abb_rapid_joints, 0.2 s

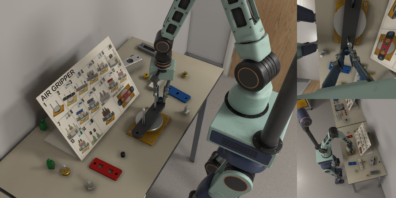R joints 14 28 15 136 -22 19 -93, 362 -4 93, 0 0 -100, 92 39 0, 17. Torso joints 435. Base. Camera -53 844 1054, 34 -61 -72, -87 -50 1
MoveAbsJ [14.5,27.6,15.0,135.5,-21.8,18.8,-93.1], vmax, fine, tool0;
g_MoveTo 17.4;
Set_torso [434.9];
Set_base [0.0,0.0,0.0];

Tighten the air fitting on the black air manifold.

MoveAbsJ [8.5,27.0,8.5,135.5,-12.6,18.0,-73.2], vmax, fine, tool0;
g_MoveTo 9.7;
